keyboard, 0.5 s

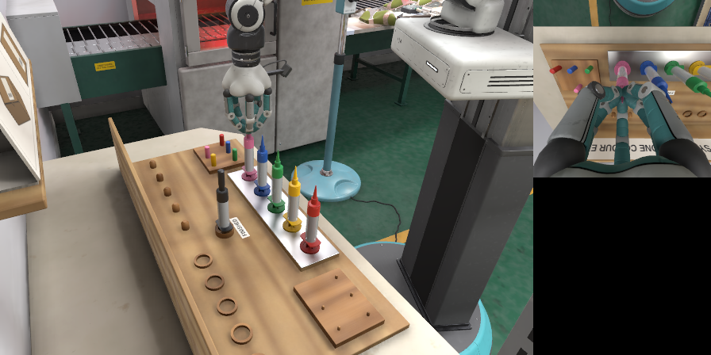R -39 422 827, 0 100 1, -45 1 -90, 4, tips 0 -11 145, 11 -4 145, 6 8 145, -5 7 146, -9 -3 145. Base. Camera 588, 1 56 83, 100 -1 0

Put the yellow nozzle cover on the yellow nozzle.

> a36 r37 w22 q8 z24 thumb 0 -10 1 index 11 -4 2 middle 8 11 1 ring -10 10 1 little -13 -4 1
